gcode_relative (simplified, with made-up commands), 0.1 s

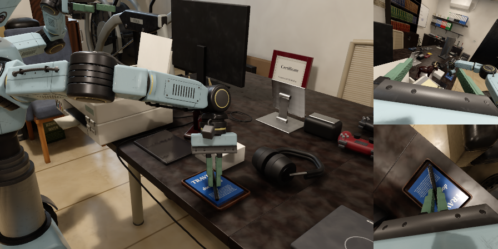R 368 -659 27, -21 -30 -93, -80 60 -1, 8. L 384 -66 396, 49 -87 -7, -87 -49 9, 110. Camera -118 -1162 509, 56 71 -42, 78 -62 0

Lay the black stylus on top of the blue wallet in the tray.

T1 G91 G1 X-0.1 Y-0.1 Z0.8 A0.1 B0.2 C0.0 S48.4
